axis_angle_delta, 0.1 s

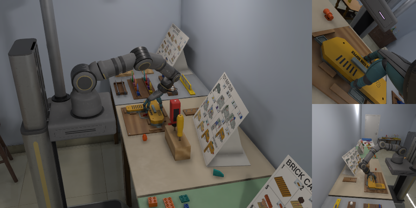R 402 199 43, -2 1 -100, -100 -3 2, 69, tips 13 -2 104, 20 81 107, 5 78 105. Base. Camera 91 -1343 901, 18 87 -46, 98 -21 -1

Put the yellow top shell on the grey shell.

position: 0.1 0.0 -0.1; gripper: 5.4; thumb: 0.0 1.3 0.1; index: 0.0 -0.1 0.0; middle: 0.0 -0.7 -0.1
base: 0.0 0.0 0.0
